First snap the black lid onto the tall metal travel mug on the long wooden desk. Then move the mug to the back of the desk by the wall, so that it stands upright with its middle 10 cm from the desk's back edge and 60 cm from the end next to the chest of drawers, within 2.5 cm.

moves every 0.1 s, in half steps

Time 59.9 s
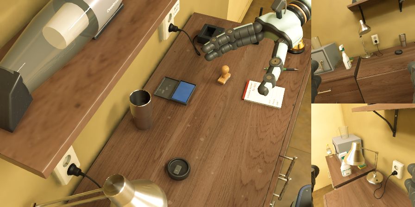C550 R536647398423529443445515582153t500408677i515590678m485590678e671626403 L642700262407507535536523591152t500592677i515409678m485409678e743634291

hold
Re503502509
Re510508524
Re514510533
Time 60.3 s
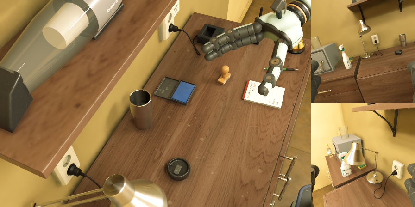C550 R536647398423529443444515582153t500408677i515590678m485590678e672627405 L642700262407507535536523591152t500592677i515409678m485409678e743634291

Re512512536
Re512512536
Re512514536
Re510512537
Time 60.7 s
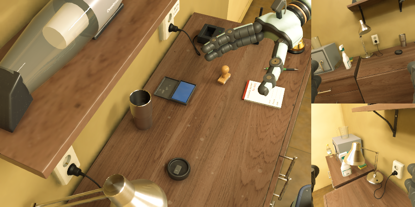C550 R536647398423529443444515582153t500408677i515590678m485590678e675630413 L642700262407507535536523591152t500592677i515409678m485409678e743634291

R498502501t500503500i500498500m500498500e507510532
R492510503501502497500t500506500i500494500m500494500e501506523
R481524506502506495500t500509500i500491500m500491500e491498510
R467540509506510494500t500510500i500490500m500490500e479488494
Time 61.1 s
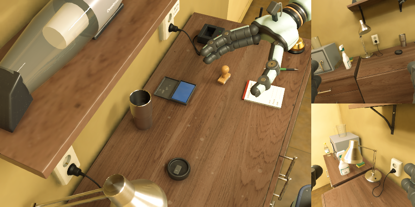C550 R533651399422531445447515584144t500416677i515582679m485582679e675631418 L642700262407507535536523591152t500592677i515409678m485409678e743634291

R455558511508514491500t500510500i500490500m500490500
R449576511508518487500t500508500i500490500m500490500
R448588514510522486500t500506499i500491499m500491499
R449594513510522486500t500505499i500497499m500497499
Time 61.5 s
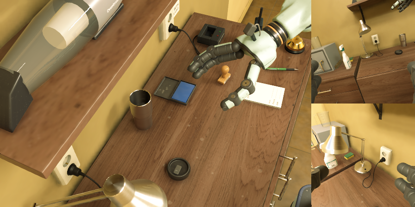C550 R524665401420541456458514590123t500426677i515571678m485571678e666626414 L642700262407507535536523591152t500592677i515409678m485409678e743634291

R453598510510520486500t500500501
R456600509510520486500t500505502i500493501m500493501
R462602507510520486500t500499500i500498500m500498500
R468604505510520486500t500502499
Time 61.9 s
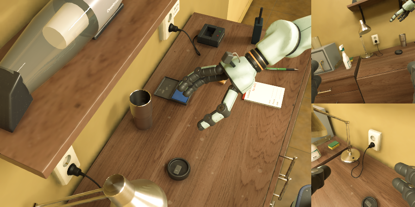C550 R514687404419552471473511596115t500429678i515566678m485566678e654622412 L642700262407507535536523591152t500592677i515409678m485409678e743634291

R473598503509518489500i500502500m500502500
R481580500508516491500
R487562500506512492500t500501500
R489554499506510494500
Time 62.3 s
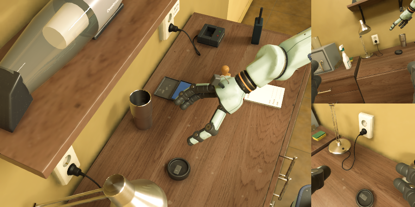C550 R510706404421559484485507599116t500430677i515568678m485568678e643621417 L642700262407507535536523591152t500592677i515409678m485409678e743634291

R491552499504508494500
R494546500504508494500e466514560
R496540499502506495500e468516555
R497538499502506495500
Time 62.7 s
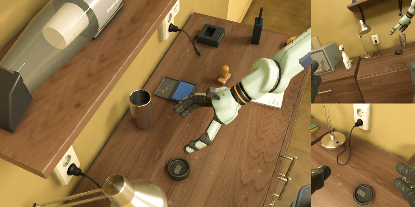C550 R508716404423563489490505599116t500430677i515568678m485568678e635623429 L642700262407507535536523591152t500592677i515409678m485409678e743633291

R494538500503506497500
R493538498503506497500
R495552498504508494500
R495572498506512492500
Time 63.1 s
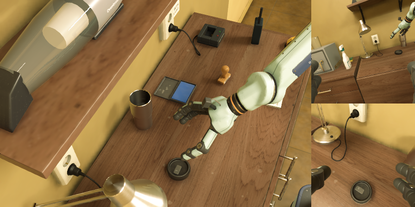C550 R507724404424565494495503600116t500430677i515568678m485568678e626626435 L642700262407507535536523591152t500592677i515409678m485409678e743634291

R494584494508512491500
R494590494508512491500
R498592494508514491500
R500586494506514492500
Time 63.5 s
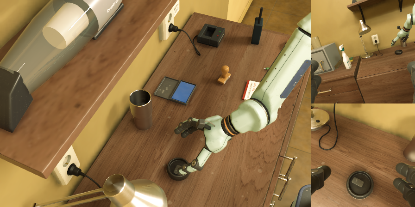C550 R506745403429570505505497600116t500430677i515568678m485568678e606626428 L642700262407507535535523591152t500592677i515409678m485409678e743634291

R500576494504512492500
R501558496504508494500
R501540497502506495500
R502522499
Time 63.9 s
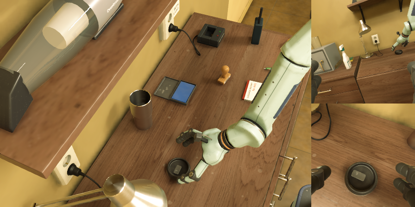C550 R506756403432573511510495599116t500430677i515568678m485568678e591626411 L642700262407507535535523591152t500592677i515409678m485409678e743634291

hold
hold
hold
R500500500
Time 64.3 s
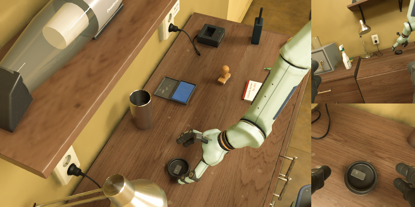C550 R506757403433573511511495599116t500430677i515568678m485568678e590626409 L642700262407507535536523591152t500592677i515409678m485409678e743634291

R498506501t500504500i500497500m500497500
R496516501501500497500t500507500i500493500m500493500
R494528500501500496500t500510500i500490500m500490500
R492536501500500494500t500509500i500489500m500489500
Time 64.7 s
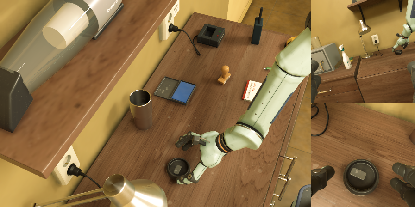C550 R506760403434574511510495599104t500437677i515562678m485562678e587627404 L642700262407507535536523591152t500592677i515409678m485409678e743634291

R491540503500500494500t500507500i500489500m500489500
R492540503498500494500t500505500i500489500m500489500
R494534502498500494500t500505500i500489500m500489500
R496522501t500506500i500488500m500488500
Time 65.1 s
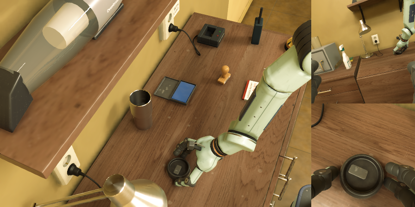C550 R504769403437577510510495599080t500445677i515547678m485548678e578631394 L642700262407507535536523591152t500592677i515409678m485409678e743634291

R498508501499500498500t500507500i500489500m500489500
R501504497499500498500t500499500i500495500m500499500
Rt500500499i500500499
R501504497t500511499i500493499m500492499
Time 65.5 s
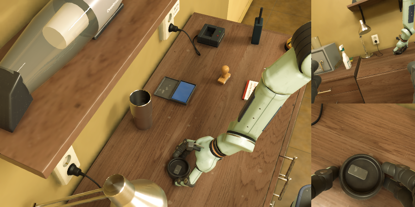C550 R504769404438578511510494599076t500446676i515542678m485547678e577632393 L642700262407507535536523591152t500592677i515409678m485409678e743634291

Rt500522497i500485497m500483498
Rt500529495i500479496m500477496
Rt500526495m500476496
Rt500527495i500477495m500474496
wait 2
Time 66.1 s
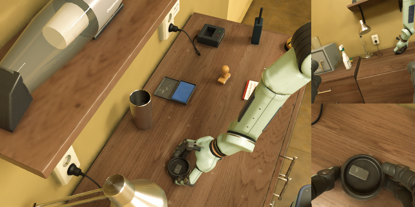C550 R504769404438578511510494599071t500450676i515541678m485546678e577632393 L642700262407507535536523591152t500592677i515409678m485409678e743634291

R502492499
R500478500
R499462503498502501500
R499452504499502503500e547476558
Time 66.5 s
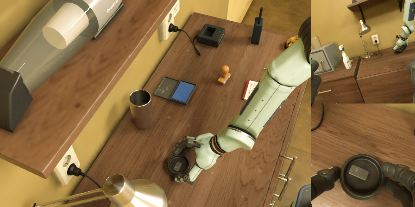C550 R504764404438578511511494599071t500450676i515541678m485545678e582629397 L642700262407507535536523591152t500592677i515409678m485409678e743634291

R498448505501502502500
R496450508501504502500
R496452508
R496454512501504502500e541494558
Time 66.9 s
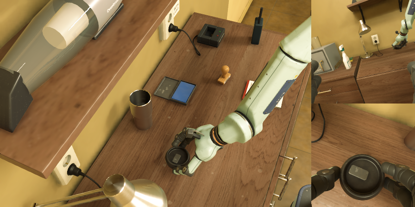C550 R503753405437577512513495599071t500450676i515541678m485545678e592626412 L642700262407507535536523591152t500592677i515409678m485409678e743634291

R496452512501504502500e539494541
R494448515501506502500e543494534
R491432518501508504500e551492533
R489418525501510504500
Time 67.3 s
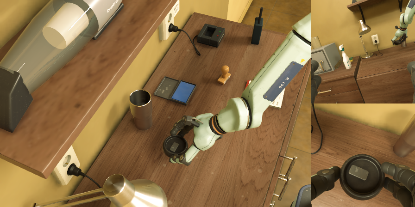C550 R501740409436575516518494598071t500450676i515541678m485545678e602625421 L642700262407507535536523591152t500592677i515409678m485409678e743634291

R483414537501510504500
R476416553502512506500
R466434573503516508500
R461456589503516508500
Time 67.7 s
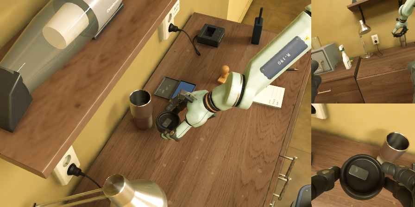C550 R496725422435572523528494596071t500450676i515541678m485545678e611624427 L642700262407507535536523591152t500592677i515409678m485409678e743634291

R462480587504514505500
R467494577504512505500
R474502555502508506500
R485502537501506504500
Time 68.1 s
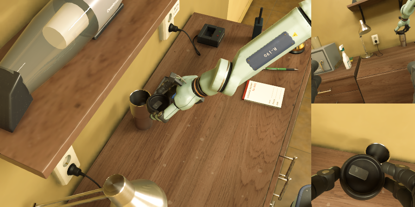C550 R489723437435570529535494593071t500450676i515541678m485545678e608624424 L642700262407507535536523591152t500592677i515409678m485409678e743633291

R494502519
hold
hold
hold
hold
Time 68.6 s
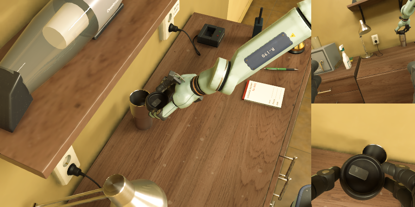C550 R489724439435569530536494593071t500450676i515541678m485545678e607624423 L642700262407507535536523591152t500592677i515409678m485409678e743633291

R495500504
R487502513
R473504526
R462506538
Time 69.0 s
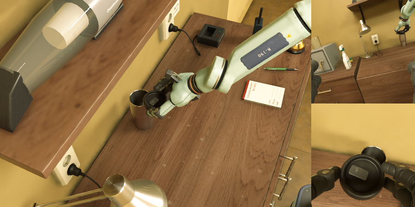C550 R486724441435570530536494593071t500450676i515541678m485545678e604624421 L642700262407507535536523591152t500592677i515409678m485409678e743634291

R453508548
R450510551
R457510542
R470510531
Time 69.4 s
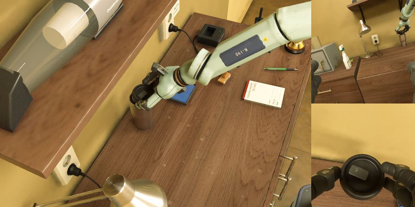C550 R476726451435570530536494593071t500450676i515541678m485545678e592626413 L642700262407507535536523591152t500592677i515409678m485409678e743633291

R477508525
R483512518
R491516510
R499514503
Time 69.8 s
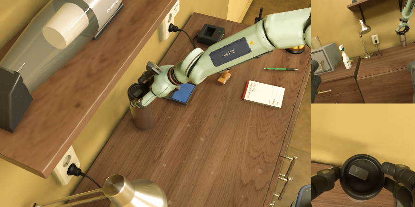C550 R473730455435569530536494593071t500450676i515541678m485545678e585628409 L642700262407507535536523591152t500592677i515409678m485409678e743633291

R503510501
R504508499
R501508497499500498500
R502504499499500496500e503502514
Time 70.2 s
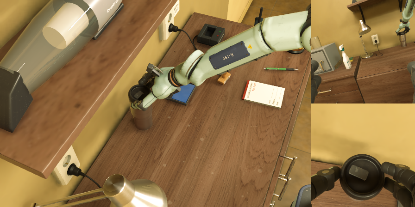C550 R473732454435570530536494593071t500450676i515541678m485545678e584629407 L642700262407507535536523591152t500592677i515409678m485409678e743633291

R501502504499502496500e505502520
R502500506500502494500
R501500502500500494500
R499500498496500495500
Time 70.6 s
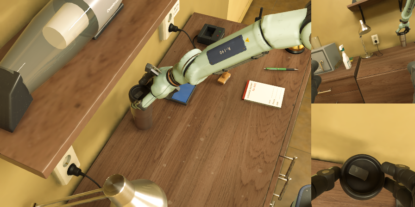C550 R473732455438572531537492593071t500450676i515541678m485545678e584629410 L642700262407507535536523591152t500592677i515409678m485409678e743634291

R499500496496498495500
R497502499495498491500
R496502499494500489500e492506513
hold
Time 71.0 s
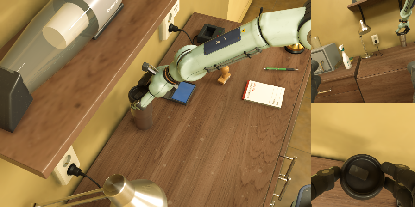C550 R473732455442576528536494593071t500450676i515541678m485545678e583630412 L642700262407507535536523591152t500592677i515409678m485409678e743634291

R498500501499500496500
R499500498
hold
R500502500
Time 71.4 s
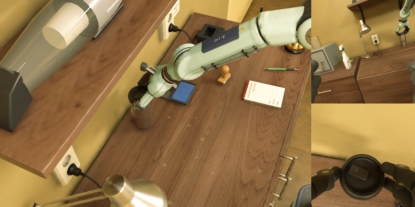C550 R472733455443578527536493593071t500450676i515541678m485545678e583630413 L642700262407507535536523591152t500592677i515409678m485409678e743634291

R500510500
R500520500
R502528499
R500534500
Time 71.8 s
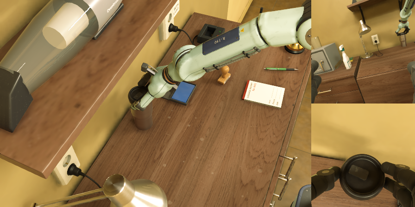C550 R472733455442577527536494593071t500450676i515541678m485545678e582631413 L642700262407507535536523591152t500592677i515409678m485409678e743633291

R500538500t500528495m500476496
R500542500e484512510
R500544500
R500542500
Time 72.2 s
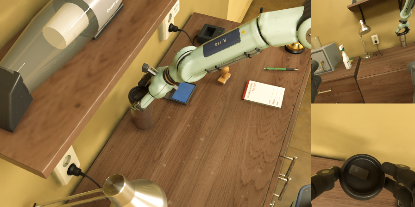C550 R472733455441576528536494593071t500450676i515541678m485545678e582631413 L643700262407507535536523591152t500592677i515409678m485409678e743633291

R500534500
R500524500
R500514500
R500504500
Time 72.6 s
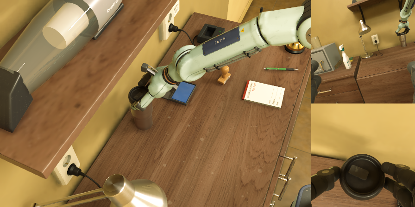C550 R472733455442577527536493593071t500450676i515541678m485545678e583631413 L642700262407507535536523591152t500592677i515409678m485409678e743634291

R500498500
R500492500
R500490500
hold
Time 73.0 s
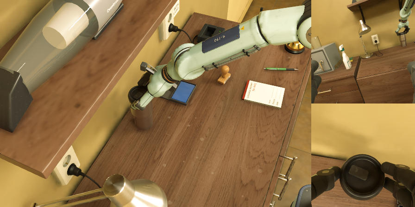C550 R472732455443578527536494593071t500450676i515541678m485546678e584630414 L642699262407507535536523591152t500592677i515409678m485409678e743634291

hold
hold
hold
hold
hold
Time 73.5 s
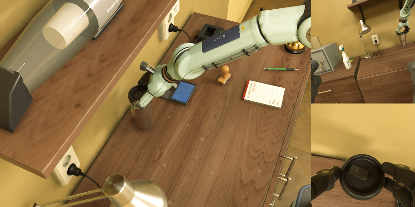C550 R472732455443578527536494593071t500450676i515541678m485546678e584630414 L642700262407507535536523591152t500592677i515409678m485409678e743633291

R500504500t500517498i500486498m500485498
R500508500t500503500i500498500m500497500
Rt500499500i500501500m500501500
hold
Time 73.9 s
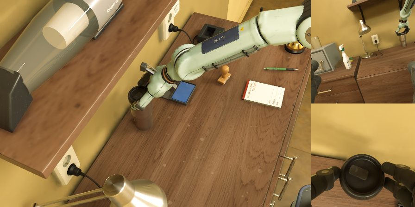C550 R472733455443578527536494593073t500449676i515542678m485546678e583631414 L642700262407507535536523591152t500592677i515409678m485409678e743633291

Ri500501500m500501500
R500502500t500499500m500501500
R500508500501500502500t500497500i500504500m500504500
R501514502499500504500t500492500i500512500m500509500
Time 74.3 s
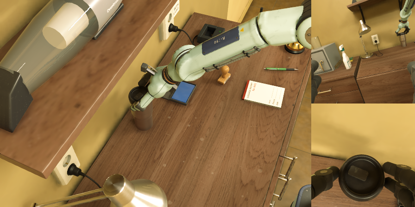C550 R472734455442577527536494593080t500446676i515545678m485550678e583631414 L642700262407507535536523591152t500592677i515409678m485409678e743633291

R501514502500500506500t500488500i500516500m500510500
R501510502t500492500m500508500
R502508499501500504500t500497500
R502508499501500504500t500502500i500502500
